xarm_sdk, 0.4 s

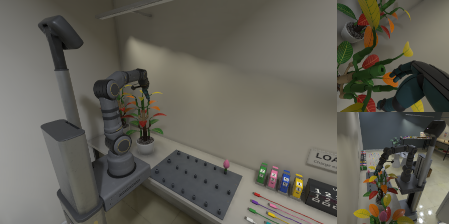R 445 168 429, 22 -19 -96, 65 76 0, 52, tips 13 8 105, 20 74 106, 6 71 106. Base. Camera -322 -626 715, 74 59 -34, 62 -78 -2
arm.set_servo_cartesian([445.3, 168.3, 428.7, -179.9, 17.1, 139.6])
arm.set_gripper_position(550)
arm.move_thumb(12.6, 7.9, 104.8)
arm.move_index(20.5, 74.0, 106.0)
arm.move_middle(5.8, 71.4, 105.7)
base.move(0.0, 0.0, 0.0)

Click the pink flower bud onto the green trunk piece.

arm.set_servo_cartesian([445.0, 168.2, 441.4, -179.9, 17.1, 139.6])
arm.set_gripper_position(593)
arm.move_thumb(12.4, 4.8, 104.5)
arm.move_index(19.8, 73.6, 105.9)
arm.move_middle(5.7, 73.6, 105.6)
base.move(-0.1, 0.0, 0.0)
